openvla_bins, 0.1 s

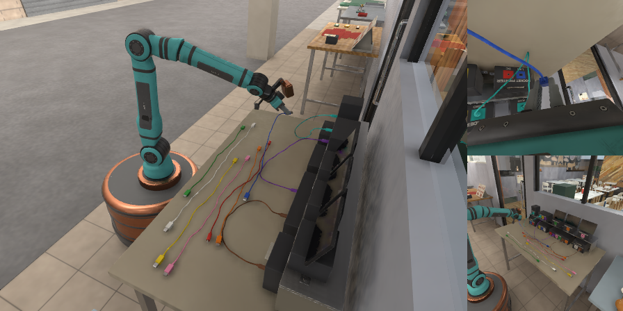R 265 -221 1387, 70 46 54, -21 -59 78, 15. Camera 783, 1 -80 -60

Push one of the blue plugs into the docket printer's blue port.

134 128 124 129 140 137 0
